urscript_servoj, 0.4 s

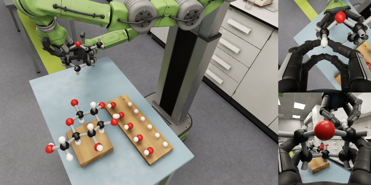R joints 10 -4 3 82 144 -79 5, 543 -76 204, 58 70 41, 78 -62 -6, 93, tips 17 -57 146, 18 52 145, -18 54 145, -18 -50 146. L joints -20 53 27 27 144 147 103, 595 -91 246, -24 -30 -92, -70 71 -6, 12, tips 18 13 145, 18 -15 146, -18 -5 142, -18 5 142. Torso joints 733. Base. Camera 781 573 716, -47 -50 -73, -78 62 8
servoj([0.1688, -0.0689, 0.0580, 1.4325, 2.5110, -1.3846, 0.0806]) # right
rq_move(67) # right
set_thumb([0.017, -0.057, 0.146]) # right
set_index([0.018, 0.052, 0.145]) # right
set_middle([-0.018, 0.054, 0.145]) # right
set_ring([-0.018, -0.050, 0.146]) # right
servoj([-0.3550, 0.9293, 0.4661, 0.4742, 2.5103, 2.5681, 1.7898]) # left
rq_move(230) # left
set_thumb([0.018, 0.013, 0.145]) # left
set_index([0.018, -0.015, 0.146]) # left
set_middle([-0.018, -0.005, 0.142]) # left
set_ring([-0.018, 0.005, 0.142]) # left
set_torso([0.733])
set_base([0.000, 0.000, 0.0000])

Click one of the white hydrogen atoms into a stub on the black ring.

servoj([0.1723, -0.0695, 0.0575, 1.4325, 2.5100, -1.3907, 0.0814]) # right
rq_move(98) # right
set_thumb([0.018, -0.022, 0.145]) # right
set_index([0.018, 0.002, 0.137]) # right
set_middle([-0.018, 0.002, 0.138]) # right
set_ring([-0.018, -0.003, 0.138]) # right
servoj([-0.3540, 0.9298, 0.4684, 0.4725, 2.5058, 2.5696, 1.7879]) # left
rq_move(239) # left
set_thumb([0.018, 0.014, 0.145]) # left
set_base([0.000, 0.000, -0.0001])
